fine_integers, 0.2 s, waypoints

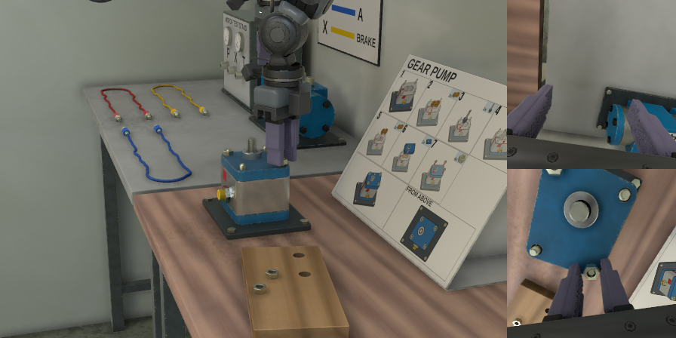R 376 -85 124, 0 0 -100, 85 53 0, 25. L 479 282 215, 0 0 -100, 0 100 0, 94. Base. Camera -37 -1259 500, 28 91 -31, 96 -29 0
37588,-8524,12379,15306,27432,-15,2482,47899,28194,21457,3,31415,-1,9400,0,0,0

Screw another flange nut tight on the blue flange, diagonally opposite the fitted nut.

37568,-8489,12375,10246,29695,6,2482,47901,28221,21469,0,31415,-1,9400,-21,-16,-1
